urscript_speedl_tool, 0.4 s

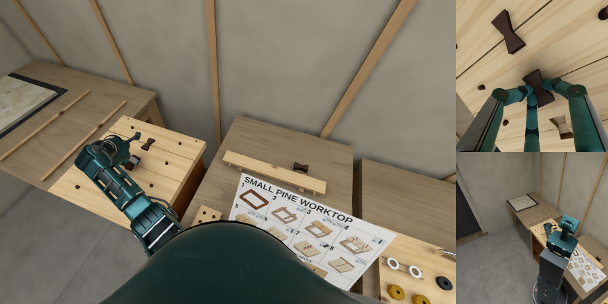R -404 657 425, -5 96 26, 12 27 -96, 11, tips 0 -7 152, 24 14 153, -6 3 151. Base. Camera 776, 0 82 58, 100 0 0

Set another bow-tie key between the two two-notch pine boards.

speedl(in_tool([-0.002, 0.000, 0.004, -0.07, 0.12, -0.03]), a=5)
rq_move(255)
set_thumb([0.000, 0.000, 0.000])
set_index([0.000, 0.000, 0.000])
set_middle([0.000, 0.000, 0.000])
set_base([0.000, 0.000, 0.000])
